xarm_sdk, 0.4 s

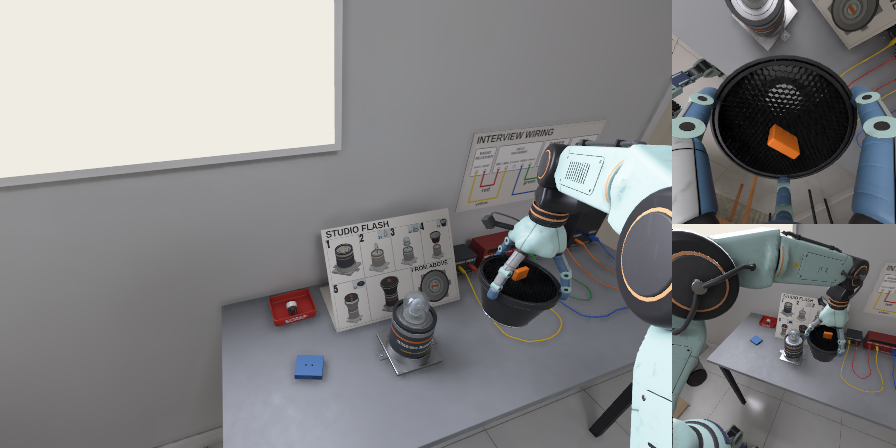R 513 -222 301, 1 1 -100, 42 -91 0, 142, tips 0 -83 145, 73 41 145, -70 40 146. Base. Camera 62 202 748, 84 -7 -54, -8 -100 0
arm.set_servo_cartesian([513.3, -221.7, 300.8, -179.7, -0.7, 25.1])
arm.set_gripper_position(850)
arm.move_thumb(0.0, -82.6, 145.4)
arm.move_index(72.8, 40.5, 144.9)
arm.move_middle(-69.9, 39.6, 146.3)
base.move(0.0, 0.0, 0.0)

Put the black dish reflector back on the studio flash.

arm.set_servo_cartesian([535.9, -158.2, 331.4, -179.5, -1.1, 42.5])
arm.set_gripper_position(796)
arm.move_thumb(1.0, -53.5, 151.4)
arm.move_index(33.8, 16.5, 151.9)
arm.move_middle(-32.9, 18.6, 152.3)
base.move(0.0, -0.2, 0.0)
